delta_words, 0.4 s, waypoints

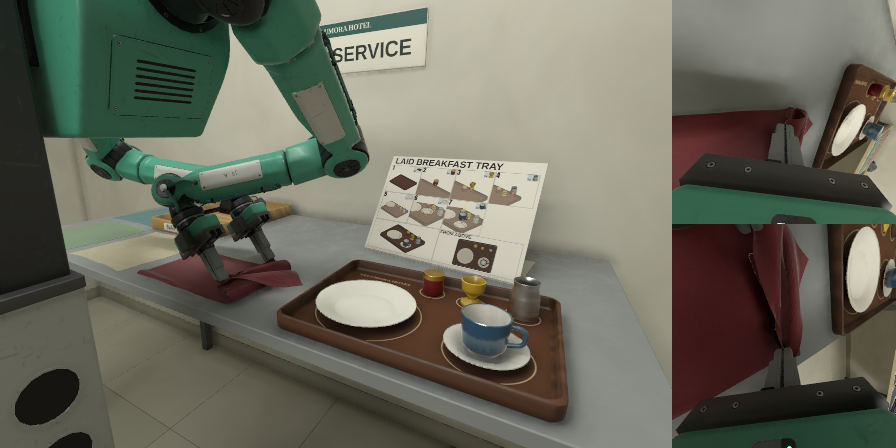R -241 292 681, 51 81 -31, 69 -59 -42, 2. L -167 293 815, 51 80 -30, 69 -60 -41, 1. Base. Camera 335, 0 25 97, 100 0 0

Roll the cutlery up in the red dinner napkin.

R left 8 down 13 away 5 tipnear 2 tipright 3 close 2 L left 9 down 15 away 5 tipnear 2 tipright 3 close 1 B500500500
